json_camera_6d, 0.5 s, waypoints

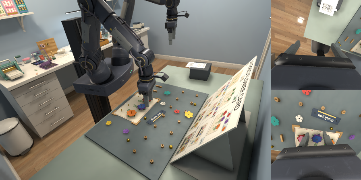R 67 55 757, 13 84 53, -39 54 -75, 47. L 246 -336 1024, 13 84 53, -36 54 -76, 110. Base. Camera 522, -13 -84 -53
{"right": {"position": [0.067, 0.055, 0.757], "rotation": [0.912, 0.110, -0.394, -0.389, 0.535, -0.750], "gripper": 0.047}, "left": {"position": [0.246, -0.336, 1.024], "rotation": [0.924, 0.096, -0.370, -0.361, 0.538, -0.762], "gripper": 0.110}, "base": [0.000, 0.000, 0.000]}

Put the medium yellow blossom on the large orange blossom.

{"right": {"position": [0.236, 0.081, 0.693], "rotation": [0.655, 0.329, -0.681, -0.745, 0.436, -0.505], "gripper": 0.047}, "left": {"position": [0.247, -0.336, 1.024], "rotation": [0.924, 0.096, -0.370, -0.361, 0.538, -0.762], "gripper": 0.110}, "base": [0.000, 0.000, 0.000]}
